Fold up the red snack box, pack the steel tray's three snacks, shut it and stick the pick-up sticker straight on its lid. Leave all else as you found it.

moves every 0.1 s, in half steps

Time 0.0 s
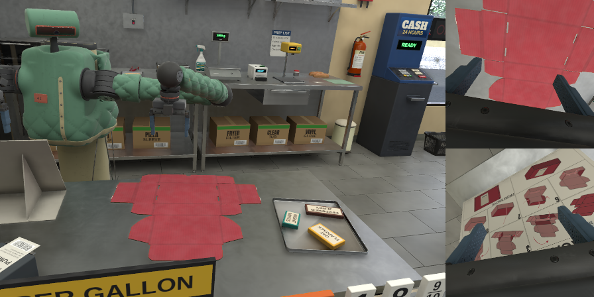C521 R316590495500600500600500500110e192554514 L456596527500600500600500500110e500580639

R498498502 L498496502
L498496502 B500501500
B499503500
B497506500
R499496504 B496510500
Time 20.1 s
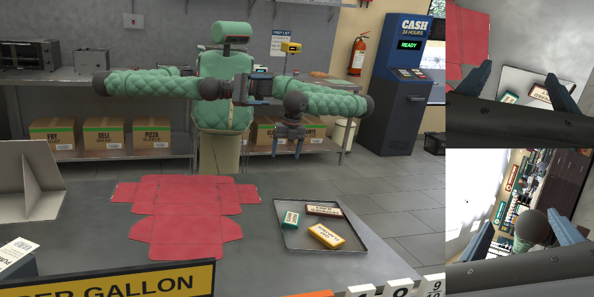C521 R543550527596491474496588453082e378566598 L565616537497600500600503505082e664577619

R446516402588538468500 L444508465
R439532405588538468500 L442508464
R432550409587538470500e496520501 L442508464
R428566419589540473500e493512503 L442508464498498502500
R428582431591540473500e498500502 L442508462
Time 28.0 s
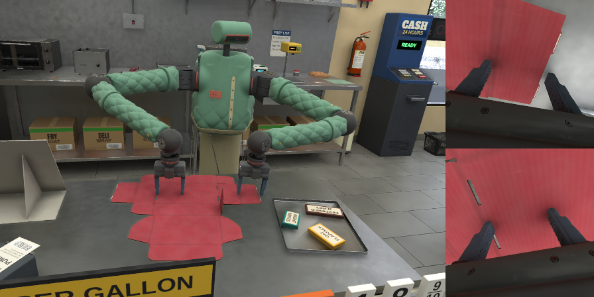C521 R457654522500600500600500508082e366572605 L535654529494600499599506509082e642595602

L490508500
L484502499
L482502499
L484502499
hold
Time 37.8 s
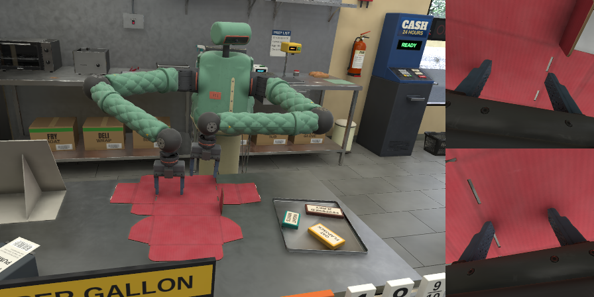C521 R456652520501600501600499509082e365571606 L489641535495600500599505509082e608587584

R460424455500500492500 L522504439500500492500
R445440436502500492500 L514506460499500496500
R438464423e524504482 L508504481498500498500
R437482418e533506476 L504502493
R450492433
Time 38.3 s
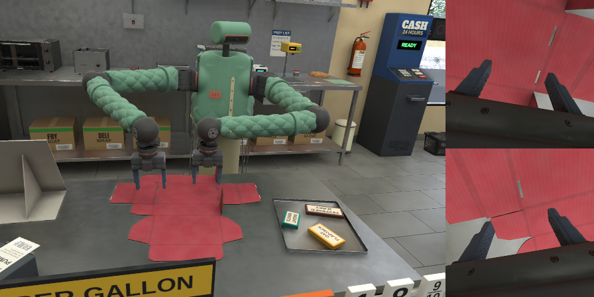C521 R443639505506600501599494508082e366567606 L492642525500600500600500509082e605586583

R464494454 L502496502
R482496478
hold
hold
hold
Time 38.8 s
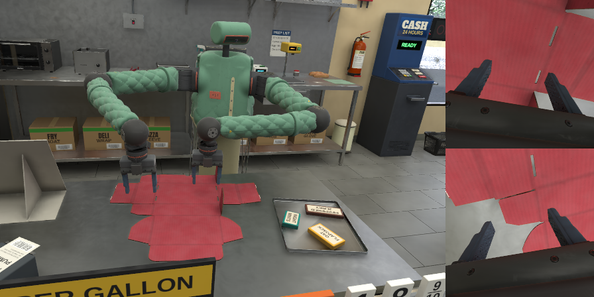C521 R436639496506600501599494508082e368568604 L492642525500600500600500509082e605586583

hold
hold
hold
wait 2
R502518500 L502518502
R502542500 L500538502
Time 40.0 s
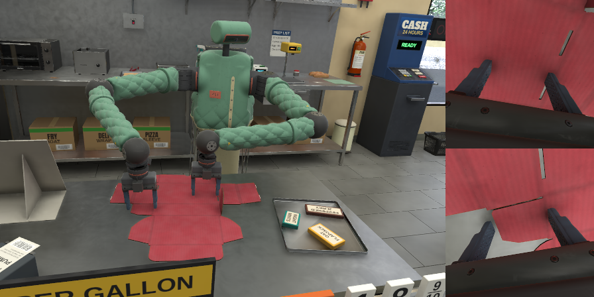C521 R437654495506600501599494509082e369575603 L491654524500600499600500510082e604593584

R514504503 L502528502
R516504503
R516504501 L502530502
hold
R512500500
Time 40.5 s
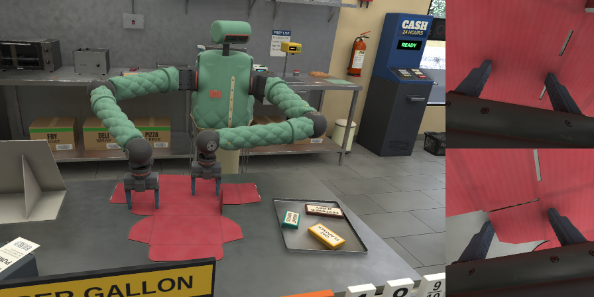C521 R438655496504600500600496509083e371576602 L491654524500600499600500510082e603593584

R512492502
R512482502
R516466501
R522456502
R536444503e521480488
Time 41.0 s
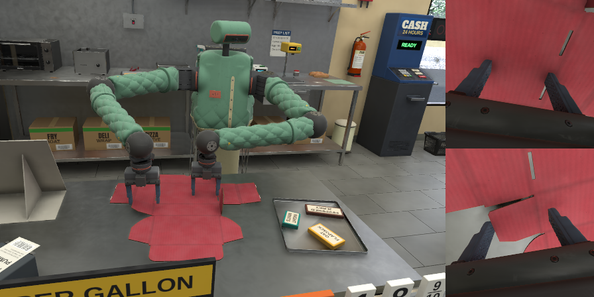C521 R439649496504600501600495509083e371574602 L491654524500600500600500510082e603593584

R550442506
R568446507
R578462509
R584484508
R584504508500498492500e542512474
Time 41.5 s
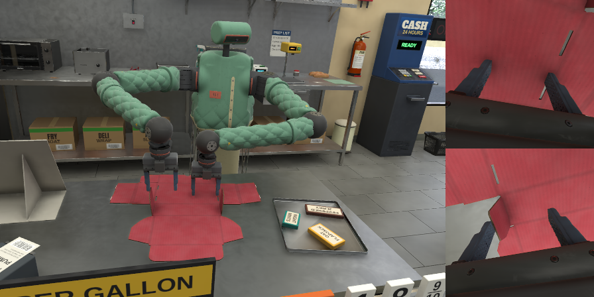C521 R457636497504600500600496509082e378567598 L492654524500600499600500510082e603594584

R578526507501498484500e530530481
R566542507503500476500e519550485
R546556505502500468500e498566498
R530558504503500466500
R520540504501500474500
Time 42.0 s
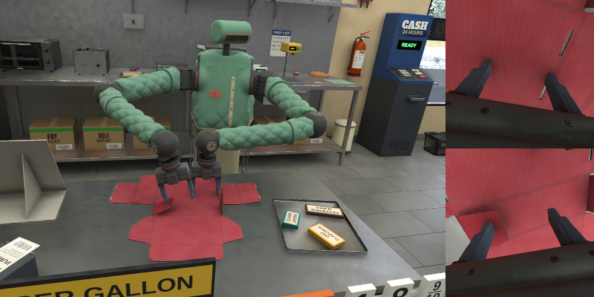C521 R470646498523597503597477509082e380577597 L492654524500600500600500510082e603593584

R513530505499500484500
R508514502500500492500
R504504503
R499488504502498502500
R492468511500498510500
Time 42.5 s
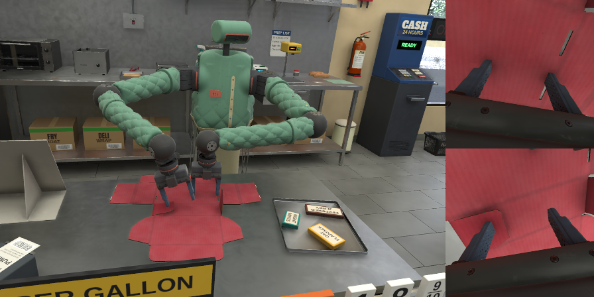C521 R471649499529596503595471509082e378580597 L492654524500600500600500510082e603593584

R474452528498500520500e493456503 Le494522501
R456448546497500526500e482444511
R436466559497500526500e462458525
R418490563500500522500e448478537
R400506552501500515500e441494543
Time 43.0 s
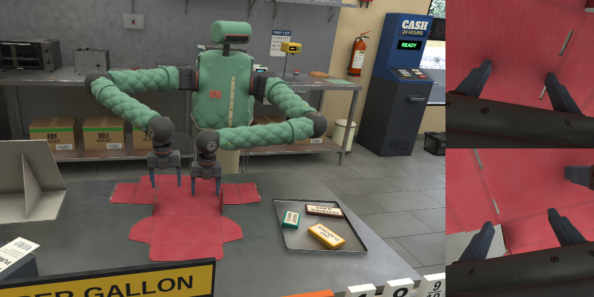C521 R453640512507600500599493510082e368568605 L492654524500600500600500510082e603593584

R396512533e443510544
R391514524e444516544
R392516522e446514546
R399522515e455520540
R402532509e465524532
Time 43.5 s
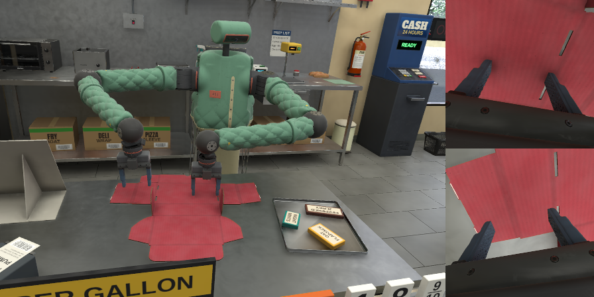C521 R427645517506600501599494510082e351570618 L492654524500600500600500510082e603593584

R420538503e477524522
R443536499e490522510
R471532501
R494526501
R510514500
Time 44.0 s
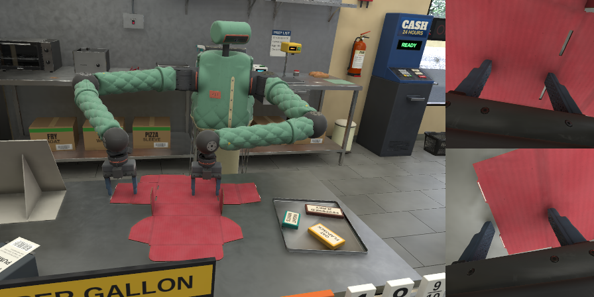C521 R414654517506600501599494510082e346574623 L492654524500600500600500510082e603593584

R516504501
R520504504
R520504504
R516502503
R514500503501500496500
R514494503
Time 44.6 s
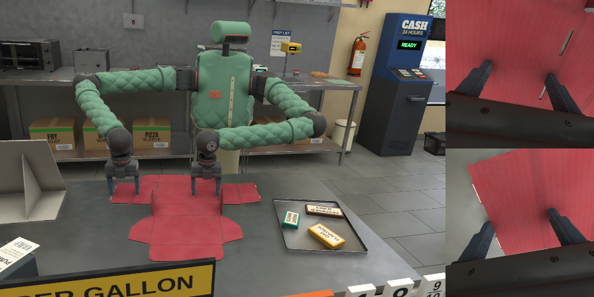C521 R415655518504600500599496509083e347574622 L491654524500600500600500510082e603593584

R514484503
R516468503
R518458501
R524452503e510488490
R526448503e510480492
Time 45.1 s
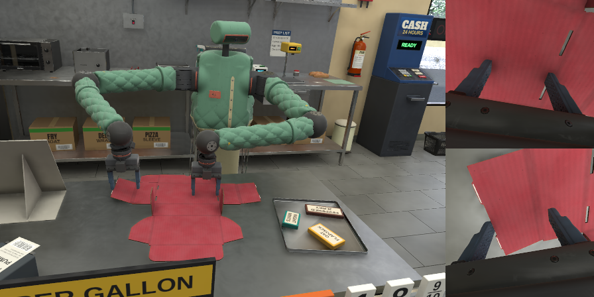C521 R417647518504600501600496509083e347571622 L492654524500600500600500510082e603593584

R532450504
R532458502
R534466503
R532478504
R504486501499500496500
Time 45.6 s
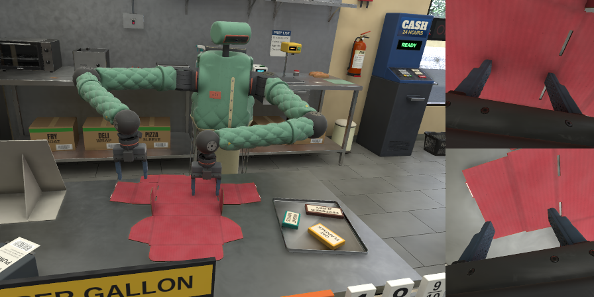C521 R424638518506600501599494509082e349567621 L492654524500600500600500510082e603594584

R474496499499500494500
R456520497500500492500
R452544497502500490500e487528512
R464554497502500490500
R482556500500500492500
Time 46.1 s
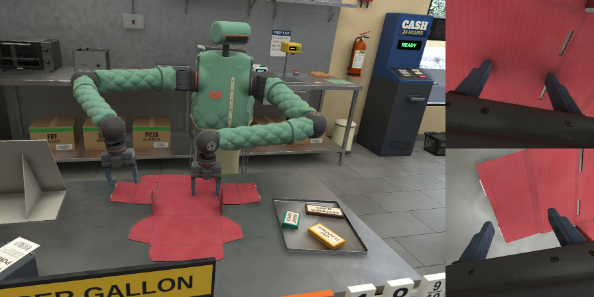C521 R414645517514599502599486509082e344572625 L492654524500600500600500510082e603594584

R496546501499500494500
R504532501501500494500
R516510501502500492500
R526490503500500490500
R524470505501500486500
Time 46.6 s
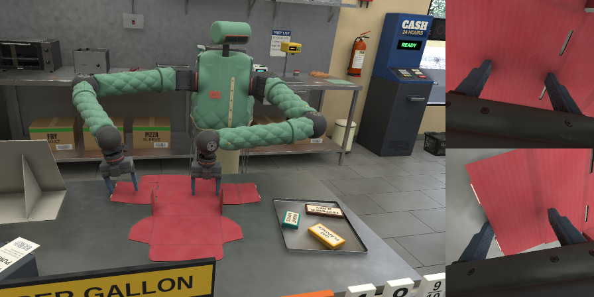C521 R416652517521598502597479509083e344577626 L491654524500600500600500510082e603594584

R524458505501500482500e500500498
R529444506503500474500e498502502
R540430506502500470500e500506502
R546424505502500478500e505498495
R554418504e516480483
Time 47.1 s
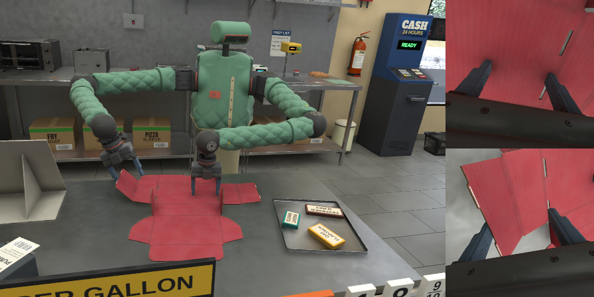C521 R423636518539592503592461509082e342575628 L492654524500600500600500510082e603593584

R568424507501500496500
R572438506
R550462506
R518486503
hold
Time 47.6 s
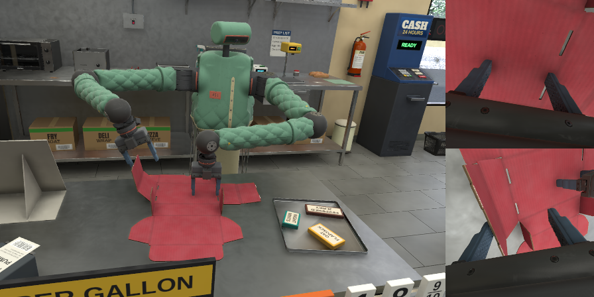C521 R435623520540591504591460508082e345571624 L492654524500600500600500510082e603594583

hold
hold
R542484504499500504500
R580472508498500508500e541480457
R602474508500500512500e553470449
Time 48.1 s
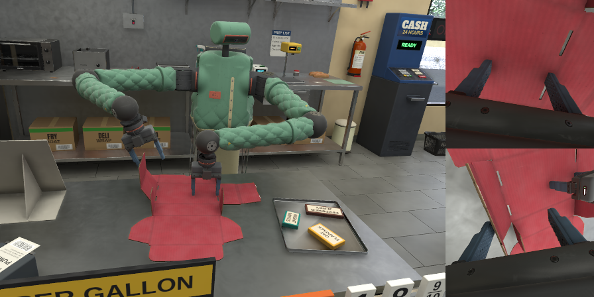C521 R444621520538593503592462509082e349568621 L492654524500600500600500510082e603594584

R594488508500500512500
R574496508498500508500
R548498505499500506500
R509488504499500506500
R475474503499500506500
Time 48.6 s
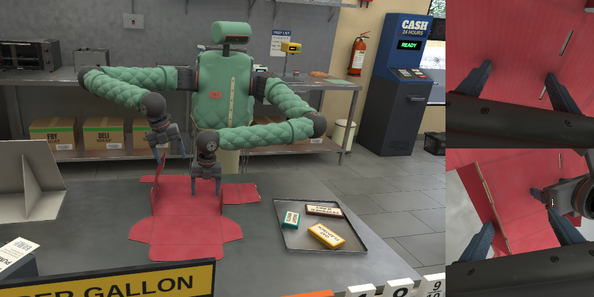C521 R460619522530595503595470509082e357564613 L492654524500600500600500510082e603594583

R444464514498500510500e482480519
R433468530500500512500e472480529
R443492562500500512500e459492541
R454520591500500512500e449504553
R457536604500500512500e446512559
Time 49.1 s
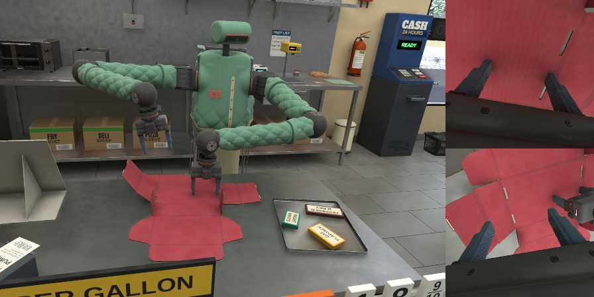C521 R444616534520598501598480509082e346560625 L492654524500600500600500510082e603593584

R460544598500500510500e453518554
R465564575500500510500e463524542
R470586547500500510500e482532519
R478600520500500510500e498536498
R481606502500498508500e507536487
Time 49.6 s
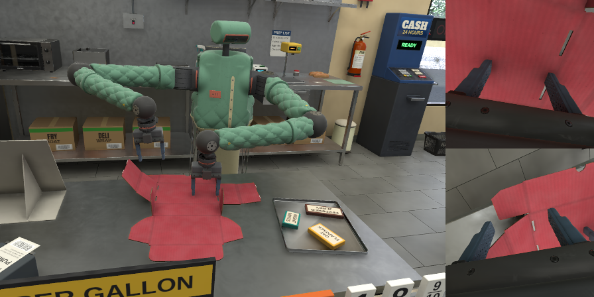C521 R435633551511599500599489509082e336566635 L492654524500600499600500510082e603593584

R487590495501498506500
R490578498501500506500
R496554501
R500534500
R508514502
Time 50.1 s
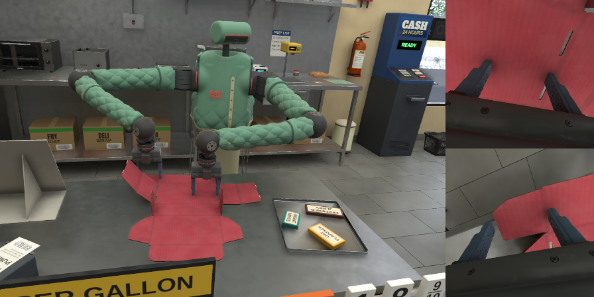C521 R431654550506600501599494509082e337573633 L491654524500600500600500510082e603594584

R514504501
R520504502
R522504502
hold
R514502503
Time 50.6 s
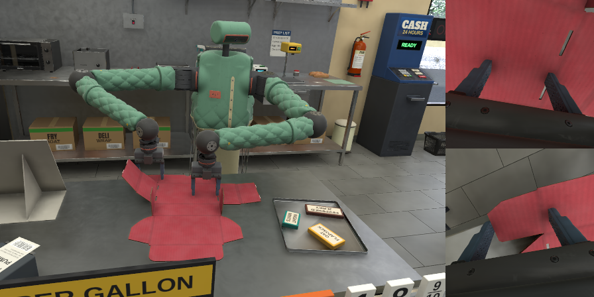C521 R433655550504600500600496509083e339572631 L491654524500600500600500510082e603594584

R514494503
R514482503e503494496
R518468503
R524456503
R538448503
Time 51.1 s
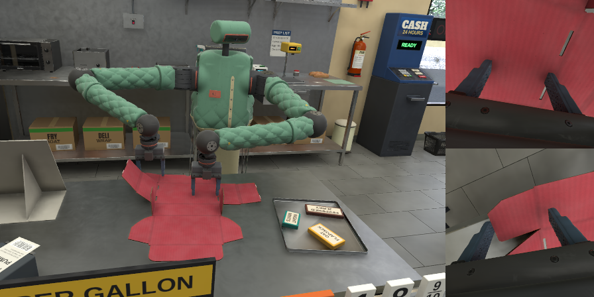C521 R434649551504600501600496509084e339570631 L491654524500600500600500510082e603593584

R550442504
R566450505
R576466507e531486465
R584486506
R584506506500498492500
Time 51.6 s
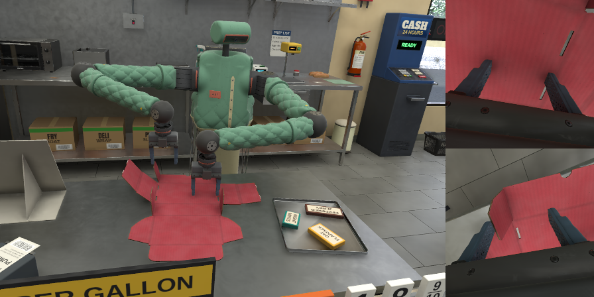C521 R449636552503600501600497508082e346563624 L491654524500600499600500510082e603594584

R576528507500498482500
R566544505501498472500
R546558505503498466500
R530562504503498464500e483560513
R522540504501498472500
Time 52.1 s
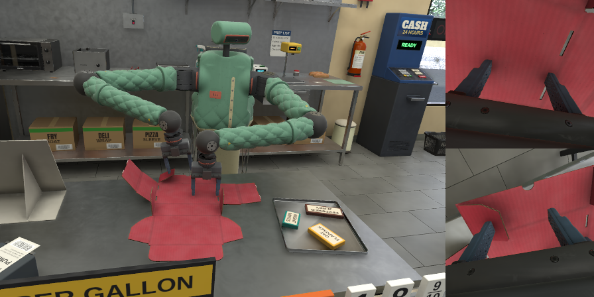C521 R464645553520598502598480509082e348573621 L491654524500600500600500510082e603594584

R516528503500500482500
R510516502
R504506501
R498490498500500502500
R494472491500500508500 L504526503
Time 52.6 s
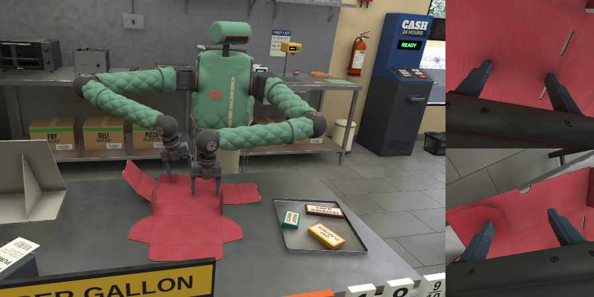C521 R466649553529596502595471509082e347575622 L491654524500600499600500510082e603594584

R483452470499500518500 L504512503
R475446450497500524500e535456468 L506496503e496496499
R473462430497498528500e547460456 L515474505500500502500
R472484415497500526500e557474450 L531452506499500506500
R480500413498500520500 L559440510498500508500
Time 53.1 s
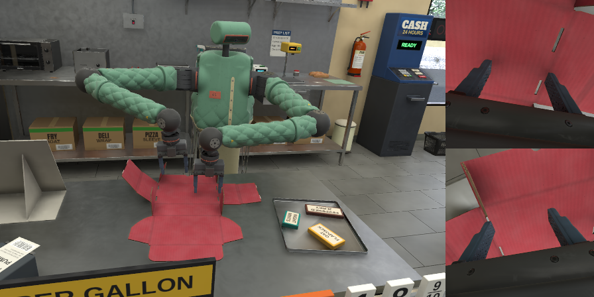C521 R459640537509600501599491509082e356565614 L495650524498600500600502510082e608591585

R490506416499500516500 L583442512498500510500
R495508434498500510500 L598456511498500510500e585492533
R498508457499500506500 L602482512499500506500
R496506479 L604492512499500504500
L596496511501500504500
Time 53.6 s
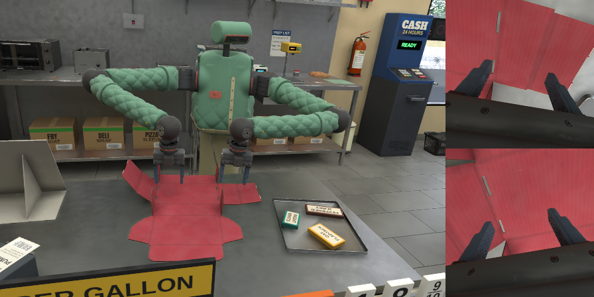C521 R457642521500600501600500509082e365565607 L520641527492600498599509509082e632589595

L576496507501500504500
L552498506e533504521
L526500505
hold
hold
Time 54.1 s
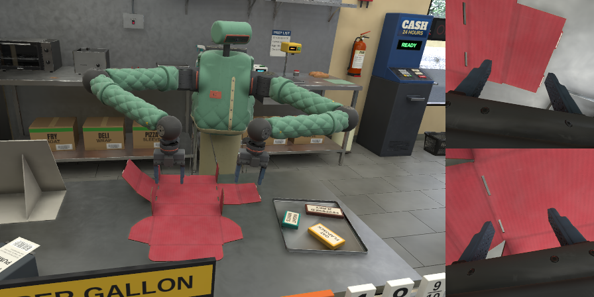C521 R457642521500600500600500509082e365565607 L532641528489599499599511509082e642589601

hold
hold
hold
R500496502 L502496502
R497496504
hold
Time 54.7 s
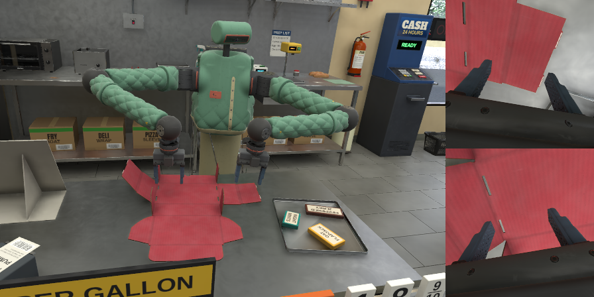C521 R457642521500600500600500509082e365565607 L532641528490599499599510510082e642588601

hold
hold
R502518500 L506506503500500502500
R504538501 L512514502499500504500
R504546501 L518526501499500506500
R504542501e520524483 L518532501499500506500
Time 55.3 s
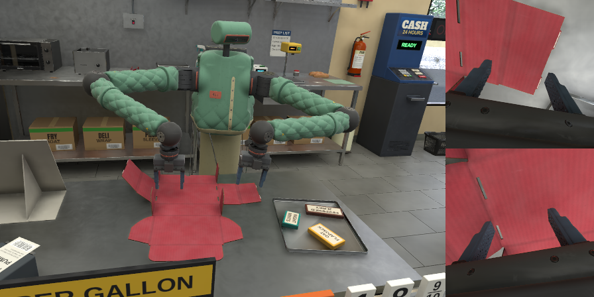C521 R457649521500600500600500509082e365569606 L534644528487599498599513510082e644591603

R502538500 L510534502499502506500
R500528502 L502530502499502506500
R498526502 L498526502499500504500
R498526502 L494516499499500504500
R498530502 L486506499501500506500
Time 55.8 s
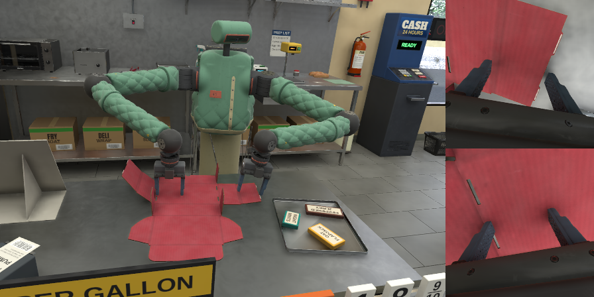C521 R457654521500600500600500509082e366571605 L535652529482598498598518509082e646596605

L478490498500500510500
L476472495499500514500
R500530502500500500500 L478458498499500518500
L472442499497500526500e509502506
L464432497496500530500e509500506
